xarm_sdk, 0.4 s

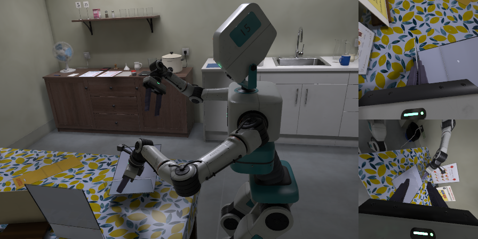R 519 -64 341, -3 71 -70, 48 62 62, 61. L 610 225 81, 53 -1 -85, 9 -99 7, 2. Base. Camera 129 1184 825, 18 -91 -38, -98 -18 -6
right.set_servo_cartesian([518.6, -64.2, 341.1, 138.8, -21.1, 159.8])
right.set_gripper_position(403)
left.set_servo_cartesian([610.4, 225.1, 80.9, 175.4, -31.6, 7.4])
left.set_gripper_position(12)
base.move(0.0, 0.0, 0.0)

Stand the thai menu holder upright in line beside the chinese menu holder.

right.set_servo_cartesian([516.9, -91.2, 322.5, 136.5, -21.1, 165.8])
left.set_servo_cartesian([592.5, 178.3, 80.0, 156.2, -29.5, 1.2])
left.set_gripper_position(0)
base.move(-0.1, 0.0, 0.0)
